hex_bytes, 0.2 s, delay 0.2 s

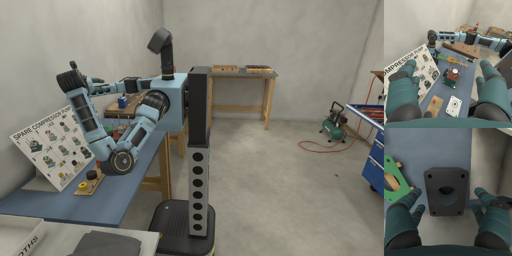R -657 591 1279, -1 100 -3, -22 -3 -97, 96, tips 18 -56 131, 19 56 131, -19 56 131, -19 -55 131. L -439 247 929, -22 36 91, 94 -16 30, 112, tips 19 66 131, 19 -66 131, -19 -66 131, -19 66 131. Base. Camera 667, 0 42 91, 100 0 0

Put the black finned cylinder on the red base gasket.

7FD7F085F7ED7F27FA23B800800800800800800800800800800800800800800800800800800000800800800800800800800800800800800800800800800
